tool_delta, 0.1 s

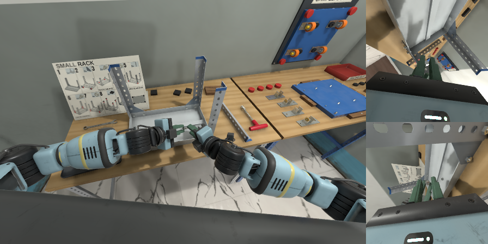R 36 443 345, -47 37 80, 33 92 -23, 22. L -10 457 362, 62 48 62, -10 -74 67, 12. Base. Head 5 49. Camera 575, 0 75 66, 100 0 0

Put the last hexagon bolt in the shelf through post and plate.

R492500500490503475499 L508506493504503501488 B500500500 E500500
